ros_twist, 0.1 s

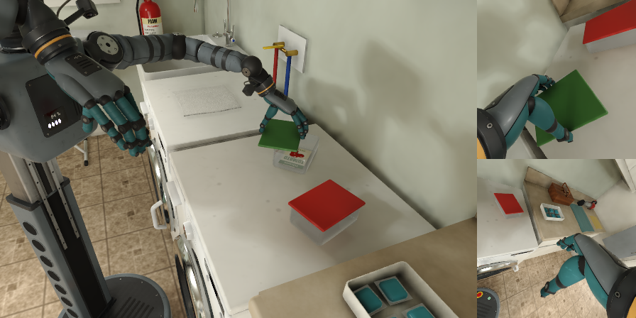R 347 -92 355, 0 0 -100, 100 0 0, 96, tips 15 -12 123, 21 106 124, 4 106 125, -13 107 122, -28 104 102. L 484 436 100, 2 0 -100, -99 -13 -2, 96, tips 15 18 120, 21 -111 121, 4 -112 122, -13 -111 120, -28 -103 102. Camera 724 -445 646, -33 74 -58, 91 41 1

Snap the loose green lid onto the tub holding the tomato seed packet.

right_twist: {linear: {x: 0.000, y: 0.000, z: 0.000}, angular: {x: 0.00, y: 0.00, z: 0.00}}
right_gripper: {position: 0.096}
right_thumb: {thumb_x: 0.000, thumb_y: 0.000, thumb_z: 0.000}
right_index: {index_x: 0.000, index_y: 0.000, index_z: 0.000}
right_middle: {middle_x: 0.000, middle_y: 0.000, middle_z: 0.000}
right_ring: {ring_x: 0.000, ring_y: 0.000, ring_z: 0.000}
right_little: {little_x: 0.000, little_y: 0.000, little_z: 0.000}
left_twist: {linear: {x: 0.138, y: 0.074, z: -0.019}, angular: {x: -0.03, y: -0.03, z: -0.48}}
left_gripper: {position: 0.096}
left_thumb: {thumb_x: 0.000, thumb_y: 0.000, thumb_z: 0.000}
left_index: {index_x: 0.000, index_y: 0.000, index_z: 0.000}
left_middle: {middle_x: 0.000, middle_y: 0.000, middle_z: 0.000}
left_ring: {ring_x: 0.000, ring_y: 0.000, ring_z: 0.000}
left_little: {little_x: 0.000, little_y: 0.000, little_z: 0.000}
